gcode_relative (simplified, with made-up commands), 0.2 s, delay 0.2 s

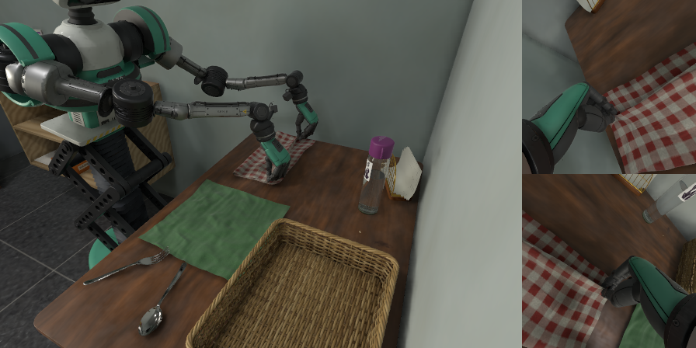R 583 131 27, -30 -1 -95, 95 5 -30, 0, tips 15 38 124, 21 51 126, 4 52 125, -13 47 122, -27 49 109. L 569 424 27, -30 -1 -95, -95 -5 30, 0, tips 13 -41 124, 22 -50 126, 1 -50 126, -13 -46 122, -28 -49 109. Base. Camera 944 -634 589, -39 74 -55, 89 46 -2

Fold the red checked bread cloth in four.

T1 G91 G1 X-1.7 Y-0.4 Z-3.1 A0.4 B-7.2 C-0.8 S0.0
T2 G91 G1 X1.1 Y-0.2 Z-2.7 A0.5 B-7.2 C-0.8 S0.0
